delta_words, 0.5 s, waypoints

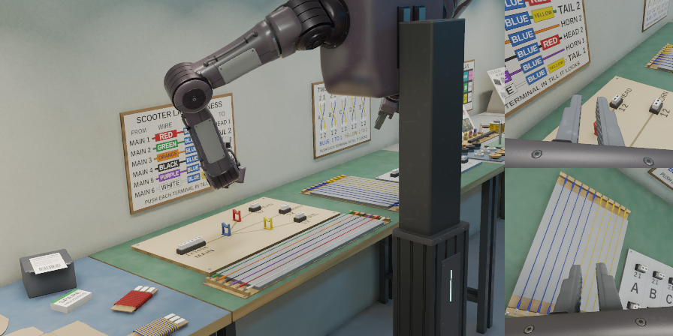R 411 382 2091, -27 82 51, 31 -43 85, 15. L -97 455 1814, 3 23 97, 98 19 -7, 15. Base. Camera 1442, -1 24 97, 100 5 0

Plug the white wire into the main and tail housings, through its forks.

R right 18 down 83 near 76 tipaway 5 ccw 15 tipright 20 L left 4 down 8 near 97 tipnear 19 ccw 20 tipleft 21 B500500500
